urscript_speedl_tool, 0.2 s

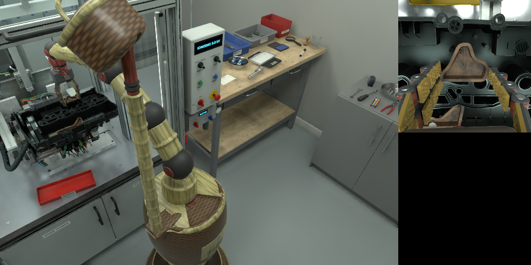R -660 883 1238, -3 100 3, 74 0 67, 71. Base. Camera 1973, 1 67 74, 100 -2 0

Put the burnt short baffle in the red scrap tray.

speedl(in_tool([-0.205, -0.103, -0.025, 0.00, 0.02, 0.06]), a=5)
rq_move(134)
set_base([0.000, 0.000, 0.00])
